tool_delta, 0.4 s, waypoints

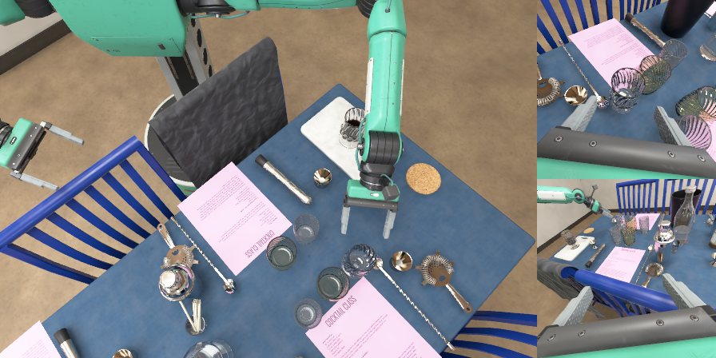R -513 695 345, 85 46 -26, -31 3 -95, 110. L 187 827 209, -9 71 -70, -99 -1 12, 90. Camera 974, -5 92 39, 100 6 0

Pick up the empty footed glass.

R500500500500500500500 L497499520
